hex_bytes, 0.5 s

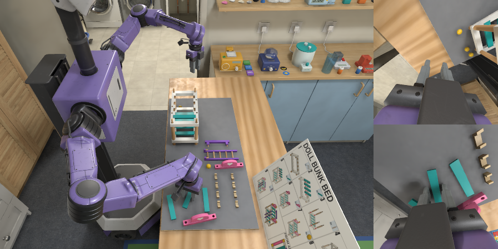R -1 897 459, 0 100 0, 93 0 -37, 32. L 37 736 1122, 0 100 -1, -66 0 -75, 30. Base. Camera 926, -1 72 69, 100 1 0

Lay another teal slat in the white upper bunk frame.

80180181F800800800FFF800800800800800800AF1800800800
